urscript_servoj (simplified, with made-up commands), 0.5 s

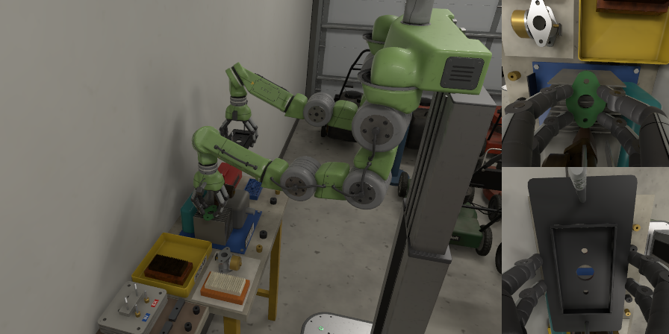R joints 4 1 82 30 120 148 -64, 553 -230 1096, 0 0 -100, -100 -1 0, 96, tips 18 -56 147, 18 56 147, -18 56 147, -18 -56 147. L joints -12 2 63 39 131 132 -36, 550 95 1002, 0 1 -100, 100 1 0, 27, tips 19 20 146, 18 -22 147, -18 -22 146, -18 23 147. Torso joints 832. Base. Camera 156 1040 1771, 23 -83 -51, -96 -27 0
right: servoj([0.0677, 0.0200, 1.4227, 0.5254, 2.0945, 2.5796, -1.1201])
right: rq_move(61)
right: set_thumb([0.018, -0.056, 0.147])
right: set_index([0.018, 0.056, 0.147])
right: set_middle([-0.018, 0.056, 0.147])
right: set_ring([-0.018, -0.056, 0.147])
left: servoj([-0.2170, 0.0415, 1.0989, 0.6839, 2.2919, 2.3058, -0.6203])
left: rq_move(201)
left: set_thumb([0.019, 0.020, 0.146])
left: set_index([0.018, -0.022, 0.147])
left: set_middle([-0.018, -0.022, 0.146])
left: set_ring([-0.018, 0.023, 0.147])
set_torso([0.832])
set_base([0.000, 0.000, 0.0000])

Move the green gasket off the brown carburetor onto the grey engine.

right: servoj([0.0673, 0.0223, 1.4217, 0.5238, 2.0941, 2.5798, -1.1200])
right: rq_move(91)
right: set_thumb([0.018, -0.038, 0.147])
right: set_index([0.018, 0.029, 0.147])
right: set_middle([-0.018, 0.027, 0.146])
right: set_ring([-0.018, -0.028, 0.146])
left: servoj([-0.2164, 0.0451, 1.0523, 0.7001, 2.3241, 2.2570, -0.5890])
left: rq_move(231)
left: set_thumb([0.019, 0.011, 0.143])
left: set_index([0.018, -0.006, 0.142])
left: set_middle([-0.018, -0.007, 0.141])
left: set_ring([-0.018, 0.006, 0.142])
set_base([0.000, 0.000, -0.0003])
